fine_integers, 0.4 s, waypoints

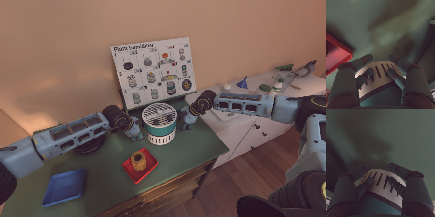R 518 -290 901, 36 30 -88, -93 11 -34, 32, tips 19 -24 131, 19 24 131, -19 24 131, -19 -24 131. L 547 -88 900, 27 -38 -89, 93 -14 34, 32, tips 18 24 131, 19 -24 131, -19 -25 131, -19 24 131. Base. Head -23 42. Camera 132 -35 1418, 68 -29 -67, -39 -92 0
51751,-29019,90051,-18272,19235,-396,3201,1858,-2408,13107,1857,2413,13105,-1857,2444,13086,-1857,-2406,13074,54656,-8786,89991,20650,16738,-377,3234,1841,2446,13128,1857,-2408,13112,-1857,-2519,13148,-1857,2387,13093,0,0,0,-4044,7301

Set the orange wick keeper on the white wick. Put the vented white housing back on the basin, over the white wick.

52144,-28100,98051,-18162,19155,-236,3203,1858,-2412,13105,1857,2418,13099,-1857,2425,13140,-1857,-2352,13044,54263,-9705,97991,20432,16773,-581,3258,1842,2440,13078,1857,-2415,13127,-1857,-2227,13179,-1857,2445,13078,-2,-2,-2,-4039,7304
